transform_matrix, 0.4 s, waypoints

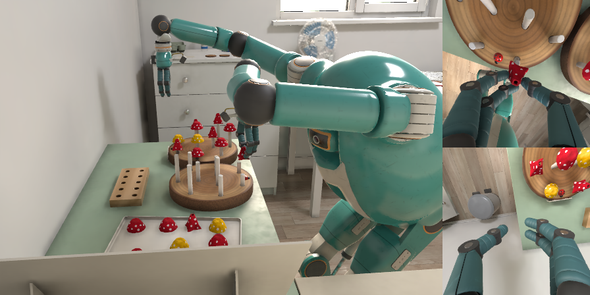R 506 -526 203, -1 0 -100, 29 96 0, 28, tips 0 -23 146, 12 22 146, -12 22 146. L 330 -116 99, 0 1 -100, 13 -99 -1, 10, tips 0 16 145, 12 -20 147, -12 -2 146. Base. Camera 677 874 528, -24 -90 -37, -96 27 -1
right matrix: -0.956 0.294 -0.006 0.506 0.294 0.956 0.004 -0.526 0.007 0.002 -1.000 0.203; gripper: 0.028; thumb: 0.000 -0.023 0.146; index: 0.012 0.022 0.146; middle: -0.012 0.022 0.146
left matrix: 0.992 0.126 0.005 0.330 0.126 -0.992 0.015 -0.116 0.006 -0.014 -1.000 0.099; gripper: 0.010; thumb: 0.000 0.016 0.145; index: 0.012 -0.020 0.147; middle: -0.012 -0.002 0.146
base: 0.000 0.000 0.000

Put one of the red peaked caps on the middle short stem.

right thumb: 0.000 -0.024 0.146; middle: -0.012 0.023 0.147
left matrix: 0.992 0.127 0.005 0.340 0.127 -0.992 0.014 -0.116 0.007 -0.014 -1.000 0.092; gripper: 0.000; thumb: 0.000 0.014 0.144; index: 0.012 -0.015 0.146
